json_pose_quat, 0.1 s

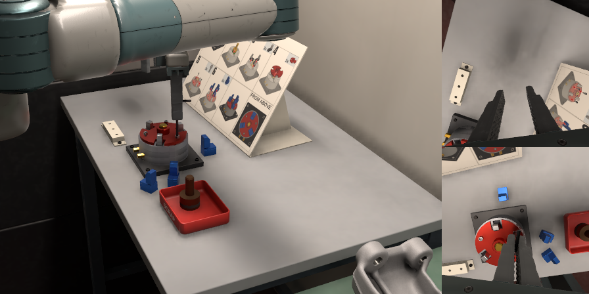R 532 106 135, -1 0 -100, -49 -87 1, 4. L 629 379 148, 0 0 -100, 95 30 0, 39. Base. Camera -148 -961 735, 53 70 -48, 80 -60 1
{"right": {"position": [0.532, 0.106, 0.135], "rotation": [0.003, 0.968, -0.252, -0.002], "gripper": 0.004}, "left": {"position": [0.629, 0.379, 0.148], "rotation": [0.001, 0.591, 0.807, 0.000], "gripper": 0.039}, "base": [0.000, 0.000, 0.000]}

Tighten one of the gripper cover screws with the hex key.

{"right": {"position": [0.531, 0.105, 0.135], "rotation": [0.000, 0.856, -0.516, 0.001], "gripper": 0.000}, "left": {"rotation": [0.001, 0.591, 0.807, 0.001]}}
